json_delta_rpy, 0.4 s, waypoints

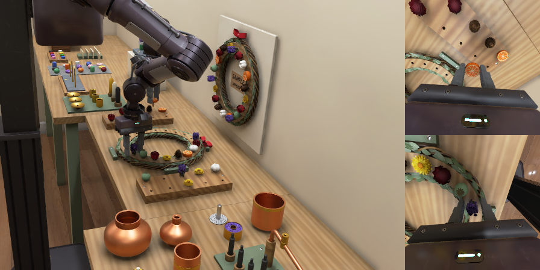R 228 -55 40, 0 0 -100, -98 -20 0, 36. L 376 240 109, 1 -1 -100, 78 62 0, 31. Base. Camera -73 -1307 664, 37 84 -40, 93 -37 7

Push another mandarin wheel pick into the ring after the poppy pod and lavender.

{"right": {"position": {"x": 2.3, "y": -2.2, "z": 32.8}, "rotation": {"roll": 0.1, "pitch": 0.1, "yaw": -0.2}}, "left": {"position": {"x": -51.8, "y": -83.2, "z": 10.4}, "rotation": {"roll": 0.4, "pitch": 0.3, "yaw": -3.5}, "grip": 0.00}, "base": {"forward": -0.1, "left": 0.1, "turn_left": 0.0}}
